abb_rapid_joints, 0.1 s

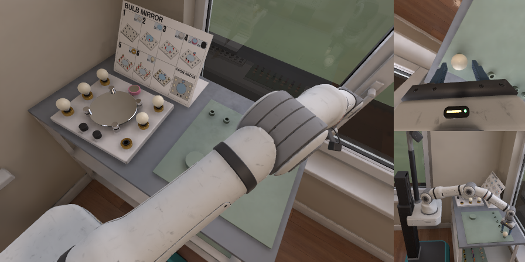R joints 20 64 53 0 62 -59, 740 -246 81, 0 0 -100, -64 77 0, 61. Torso joints 480. Base. Camera 205 -106 671, 50 26 -82, 56 -82 8
MoveAbsJ [19.9,64.0,53.4,0.0,62.3,-59.5], vmax, fine, tool0;
g_MoveTo 60.6;
Set_torso [480.0];
Set_base [0.0,0.0,0.0];

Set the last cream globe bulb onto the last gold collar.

MoveAbsJ [19.9,64.1,53.3,0.0,62.5,-59.9], vmax, fine, tool0;
